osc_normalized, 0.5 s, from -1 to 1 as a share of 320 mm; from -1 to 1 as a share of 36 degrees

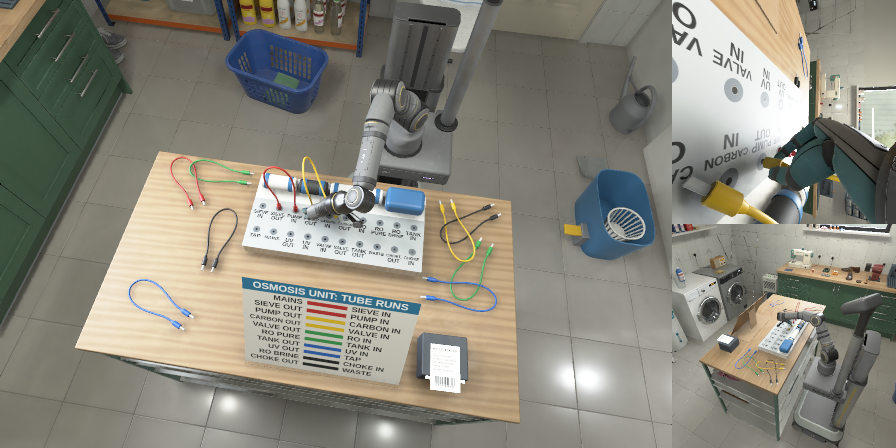R 467 -263 70, -51 -30 -81, 51 -86 0, 2, tips 11 27 104, 14 48 105, 5 37 58. Base. Camera 1065 -116 1191, -45 -5 -89, -16 99 2

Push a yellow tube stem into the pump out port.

[0.000, 0.000, 0.000, 0.000, 0.000, 0.000, 1.00, 0.000, 0.000, 0.000, 0.000, 0.000, 0.000, 0.000, 0.000, -0.010, 0.000, 0.000, 0.000]
